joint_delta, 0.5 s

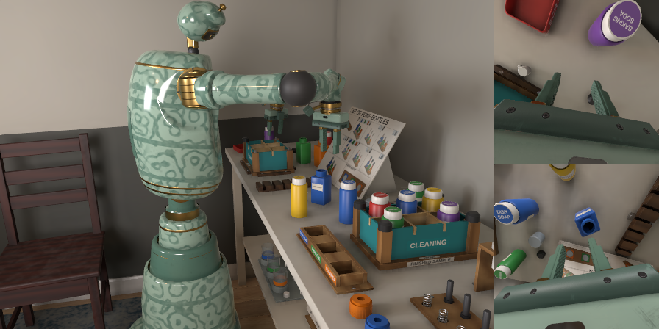R joints 101 46 -95 105 124 -105 62, 499 -215 991, -1 0 -100, -50 86 0, 40. L joints 81 68 -83 75 109 -101 -27, 498 543 902, -7 15 -99, 92 39 0, 54. Torso joints 326. Base. Camera 14 -1497 1325, 16 95 -27, 98 -17 -4

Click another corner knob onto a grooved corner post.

R500500500501500500501500 L477326505352351566257500 B500500500
